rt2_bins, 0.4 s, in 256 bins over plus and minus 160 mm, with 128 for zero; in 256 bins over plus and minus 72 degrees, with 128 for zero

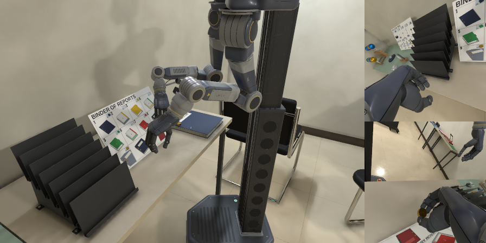R 356 -78 148, 0 0 -100, -23 97 0, 16, tips 17 31 125, 22 64 126, 4 60 125, -13 57 122, -28 59 109. L 345 302 240, 0 0 -100, -97 -26 0, 20, tips 15 -29 124, 21 -64 126, 4 -64 125, -12 -65 122, -28 -67 109. Base. Camera 249 1063 739, 2 -88 -47, -100 -2 -1

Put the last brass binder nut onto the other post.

0 127 128 128 128 128 128 251 128 128 128 128 128 128 128 128 128 128 128 128 128 128 128 127 127 129 128 128 128 203 128 128 128 128 128 128 128 128 128 128 128 128 128 128 128 80 141 106
